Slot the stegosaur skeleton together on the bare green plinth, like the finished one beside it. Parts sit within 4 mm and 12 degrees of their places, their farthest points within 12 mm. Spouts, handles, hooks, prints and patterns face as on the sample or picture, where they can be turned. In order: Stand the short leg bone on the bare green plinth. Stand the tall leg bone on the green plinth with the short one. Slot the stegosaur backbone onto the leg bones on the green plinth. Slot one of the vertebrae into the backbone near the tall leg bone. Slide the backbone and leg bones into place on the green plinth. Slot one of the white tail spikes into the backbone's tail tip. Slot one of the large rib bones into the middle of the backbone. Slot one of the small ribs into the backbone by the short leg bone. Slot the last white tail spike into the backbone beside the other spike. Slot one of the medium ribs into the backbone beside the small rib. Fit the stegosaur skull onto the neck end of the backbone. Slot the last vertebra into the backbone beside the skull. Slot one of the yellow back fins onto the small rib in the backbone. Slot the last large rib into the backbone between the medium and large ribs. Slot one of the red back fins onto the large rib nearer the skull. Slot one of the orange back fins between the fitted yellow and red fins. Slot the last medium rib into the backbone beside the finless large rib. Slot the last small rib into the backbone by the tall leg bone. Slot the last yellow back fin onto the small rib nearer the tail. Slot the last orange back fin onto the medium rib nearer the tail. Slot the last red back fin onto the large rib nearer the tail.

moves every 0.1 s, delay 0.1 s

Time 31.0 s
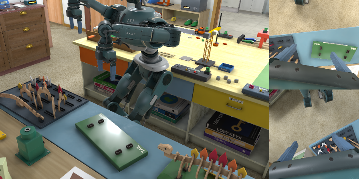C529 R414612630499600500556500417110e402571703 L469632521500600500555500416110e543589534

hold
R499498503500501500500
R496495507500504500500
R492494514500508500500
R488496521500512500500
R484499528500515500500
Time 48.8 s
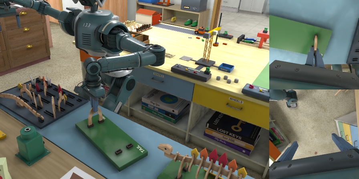C529 R299620662500600500427500431110e339598717 L457663491500600500438500578005e526608524

L500508500
L500510500
L500508500
L500506500
L500507500
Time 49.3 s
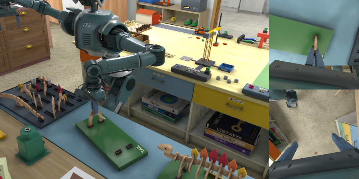C529 R299621662500600500427500431110e339598717 L458666491500600500438500578005e526608524

hold
hold
L500504500
L500501500500500500510
hold
L500500500
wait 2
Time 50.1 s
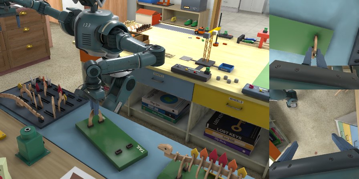C529 R299621662500600500427500431110e339598717 L458666491500600500438500578015e526608524

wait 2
L500499500
L500497500
L500491500
L499485500500499500500
L494476502500496500500
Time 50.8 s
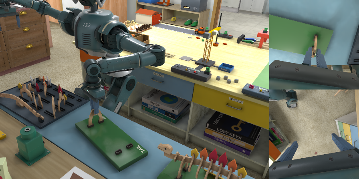C529 R299620662500600500427500431110e339598717 L458664491500600500438500578015e526608524

L487471505500493500500
L479477509500488500500
L472488511500483500500
L469497513500481500500
Re500501500 L468502513500481500500e478497486
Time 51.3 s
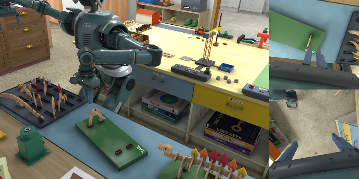C529 R299620662500600500427500431110e339598717 L450653494500600499425500566015e520608520

L469504513500481501500
L469503513500481501500
L469504513501481500500
L468504513500481500500
L468504513500481500500
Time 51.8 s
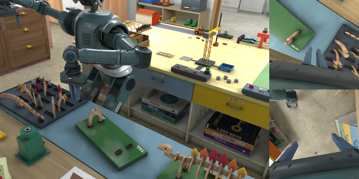C529 R299620662500600500427500431110e339598717 L433654502500600500407500537015e508607513

L469503513500481501500
L469503513500481501500
L469504513500481500500e471498493
L470504512500482500500e470498493
L471504511500483500500e471497496
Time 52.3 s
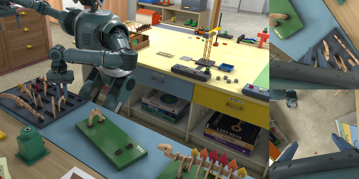C529 R299620662500600500427500431110e339599717 L418656508500600500400500507015e492607508

L475504510500485501500e476500496
Re501499501 L480503508500487500500e480501498
L486502506500491500500
L490502505500494500500
L495501502
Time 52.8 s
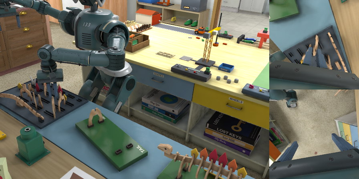C529 R299621662500600500427500431110e339598717 L406658514500600500402500479015e480607507

hold
L500500500
L500500500
hold
L500503499
L500506499
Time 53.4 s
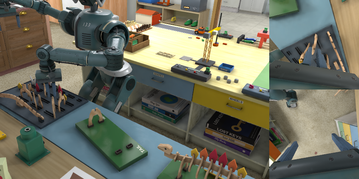C529 R299620662500600500427500431110e339598717 L404658515500600500403500476015e479607507

L500510500
L500512500
L500513500500500501500
L500512500
L500509500
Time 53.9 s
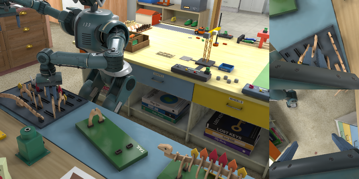C529 R299621662500600500427500431110e339598717 L403663514500600500403500476015e479609507

L500506500
hold
hold
hold
L500500500500500500485
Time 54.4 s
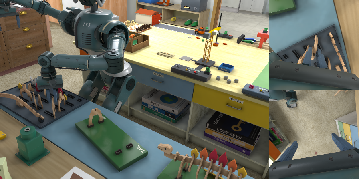C529 R299620662500600500427500431110e339598717 L404666514499600500403499476015e479610507

hold
hold
hold
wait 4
L500493500
L500484500
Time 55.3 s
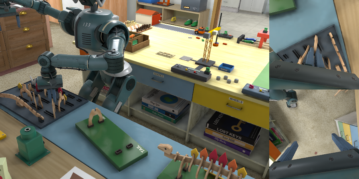C529 R299620662500600500427500431110e339598717 L404666514499600500403499476005e479610507

L500471500
L502462498500501499500
L510456492500504499500
L520456486500507500500
L530464479500511500500
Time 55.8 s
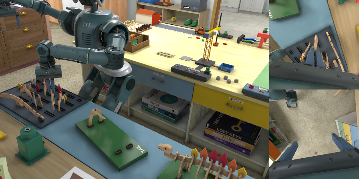C529 R299621662500600500427500431110e339598717 L405651513500600500402500478005e480605507

L538474473500514500500
L542482469500515500500
L545488468500516500500
L546493468500517499500
L546497468500517499500
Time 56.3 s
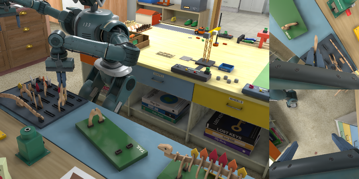C529 R299620662500600500427500431110e339598717 L424637499499600500400499502005e497602510

L545499468500516499500
L545500468499517500500
L545500467499517500500
L546500467500517500500
L546500468500517499500
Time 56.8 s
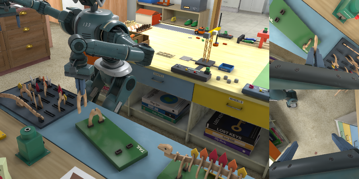C529 R299620662500600500427500431110e339598717 L448636481499600500405499532005e512604515

L546501468499517499500
L545502468499517500500
L545505468500517500500
L545509468500517499500
L543514469499516499500
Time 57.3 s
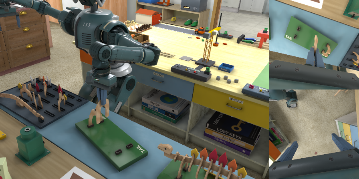C529 R299620662500600500427500431110e339598717 L469637466499600500418499557005e519605519

L539521472499515500500
L534528476499513500500
L523532483500509500500
L513531490500505499500
L505525495499503500500
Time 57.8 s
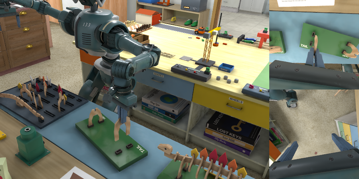C529 R299620662500600500427500431110e339598717 L491649450499600500435499576005e519607519

L502517498
L500509500
hold
hold
hold
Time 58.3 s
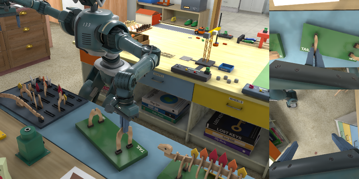C529 R299621662500600500427500431110e339598717 L492658449499600499437500578005e520608520

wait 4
L500501499
L499503499
L499506500501501499500
L500507500
L500508500500500500500
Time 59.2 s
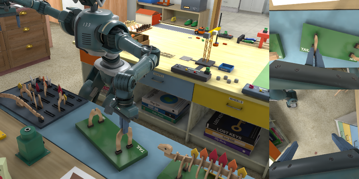C529 R299620662500600500427500431110e339598717 L492659449499600500438500578005e519608519

L500508500
L500508500
L500510500
L500510500
L500508500
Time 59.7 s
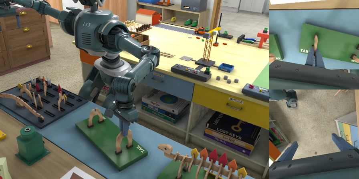C529 R299621662500600500427500431110e339598717 L492662449499600500438500578005e519608519

hold
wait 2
L500503500
L500501500500500500510
L500500500
hold
